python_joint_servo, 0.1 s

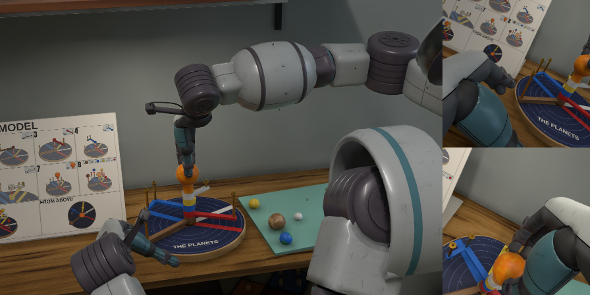R joints 135 -17 -92 81 66 -94 103, 620 419 187, 0 1 -100, 100 -10 0, 41, tips 20 27 154, 33 88 155, 9 89 155. L joints 5 24 65 132 82 -75 33, 416 534 104, 47 -63 -62, -82 -57 -6, 119, tips 21 14 152, 30 -130 154, 6 -130 154. Torso joints 335. Base. Camera -573 572 757, 90 -18 -40, -20 -98 -2
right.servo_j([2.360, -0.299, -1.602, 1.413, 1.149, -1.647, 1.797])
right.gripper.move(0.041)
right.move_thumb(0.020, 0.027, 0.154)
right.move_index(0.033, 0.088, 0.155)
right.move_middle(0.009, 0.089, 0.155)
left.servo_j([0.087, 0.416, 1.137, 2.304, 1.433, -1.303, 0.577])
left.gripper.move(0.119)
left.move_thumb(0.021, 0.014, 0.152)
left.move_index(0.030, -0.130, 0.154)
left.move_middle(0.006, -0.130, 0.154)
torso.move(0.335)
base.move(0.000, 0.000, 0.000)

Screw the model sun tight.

right.servo_j([2.379, -0.291, -1.593, 1.422, 1.157, -1.643, 1.753])
right.gripper.move(0.034)
right.move_thumb(0.021, 0.030, 0.153)
right.move_index(0.033, 0.086, 0.154)
right.move_middle(0.009, 0.085, 0.154)
left.servo_j([0.088, 0.417, 1.140, 2.309, 1.433, -1.303, 0.582])
left.move_thumb(0.021, 0.013, 0.152)
torso.move(0.333)
